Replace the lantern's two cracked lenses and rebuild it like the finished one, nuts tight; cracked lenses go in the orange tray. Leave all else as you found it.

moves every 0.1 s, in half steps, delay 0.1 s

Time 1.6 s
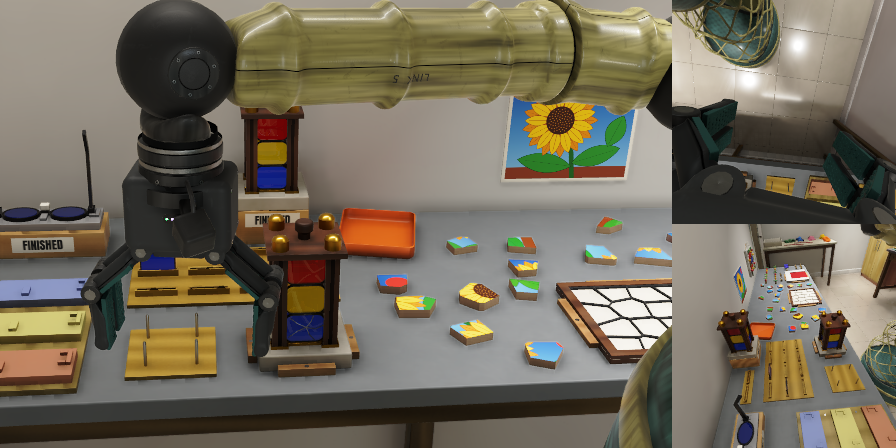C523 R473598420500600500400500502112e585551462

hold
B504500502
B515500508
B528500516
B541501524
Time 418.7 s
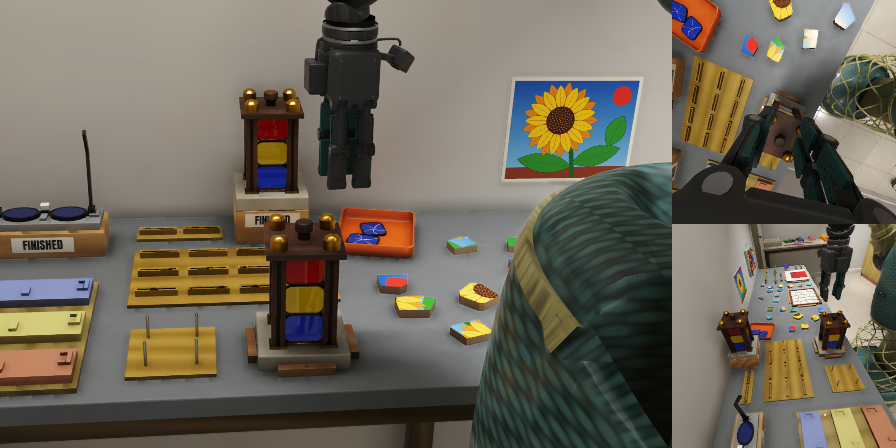C523 R507594515500600500525500403048e613490482

R529472477e548502506
R514488489
hold
hold
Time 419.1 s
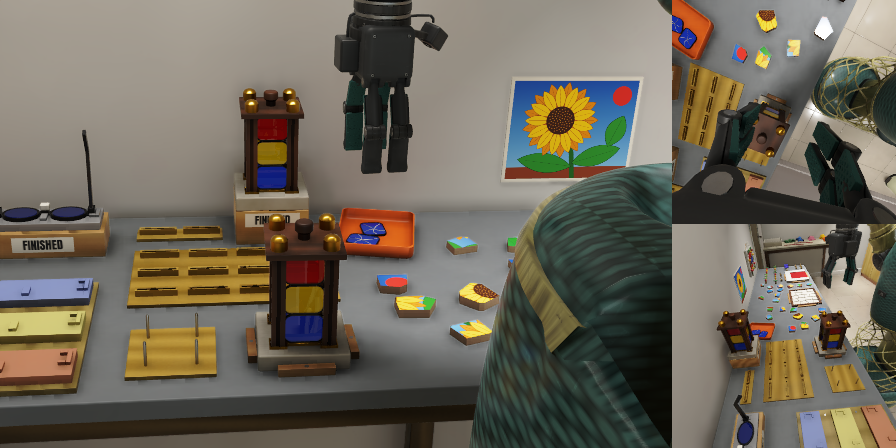C523 R514587510500600500525500403071e623489482

hold
hold
hold
hold
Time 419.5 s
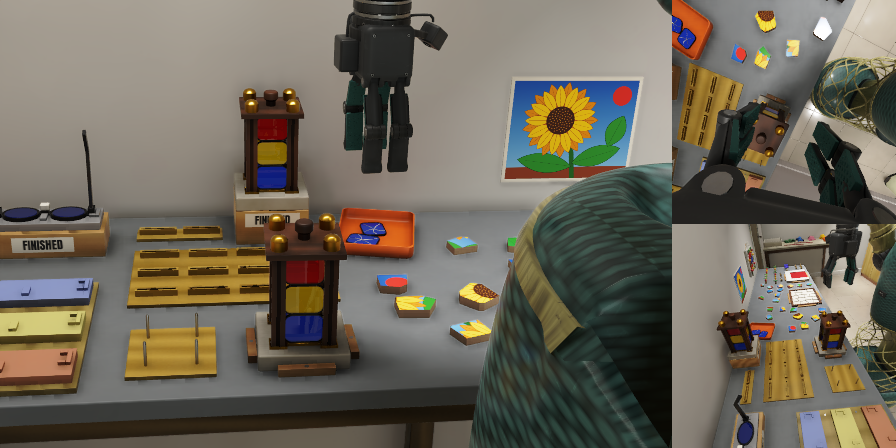C523 R514587510500600500525500403071e623489482

hold
hold
hold
hold
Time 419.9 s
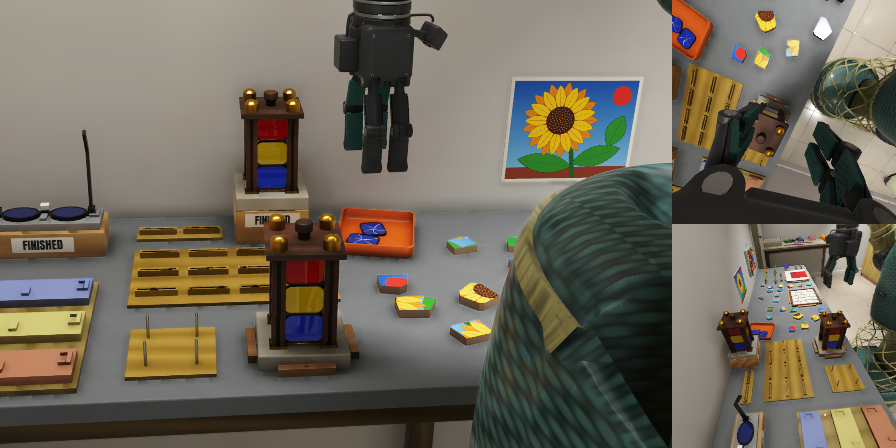C523 R514587509500600500525500403071e623489482

hold
hold
hold
hold
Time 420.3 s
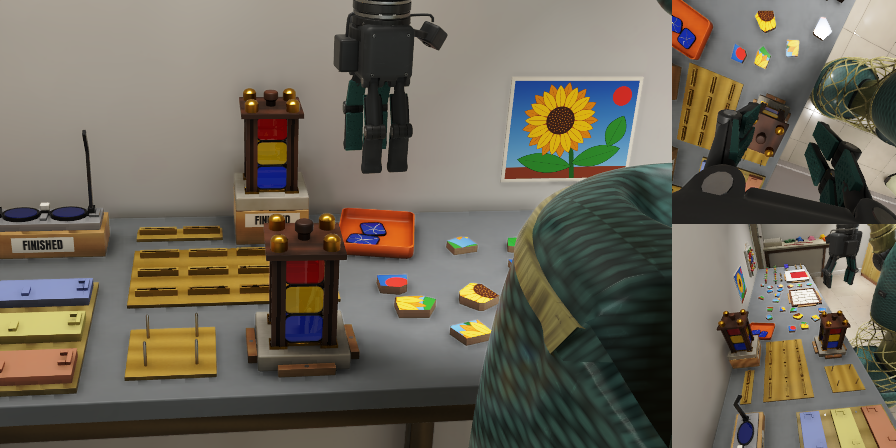C523 R514587509500600500525500403071e623489482

done
